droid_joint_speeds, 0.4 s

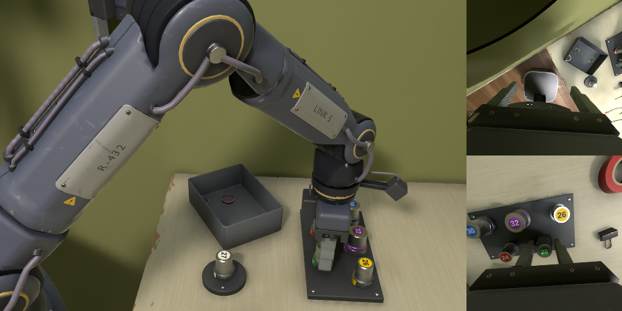R joints 15 36 -10 87 -17 51 47, 486 -401 36, -1 0 -100, -87 -50 1, 41. L joints -38 33 -1 72 -15 87 40, 446 -11 286, 0 0 -100, 0 -100 0, 110. Torso joints 469. Camera -46 -632 586, 66 52 -54, 62 -78 0

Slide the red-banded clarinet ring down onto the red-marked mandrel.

[-0.09, -0.17, 0.00, -0.04, 0.01, 0.22, 0.02, 0.63, 0.00, 0.00, 0.00, 0.00, 0.00, 0.00, 0.00, 0.00, 0.000]
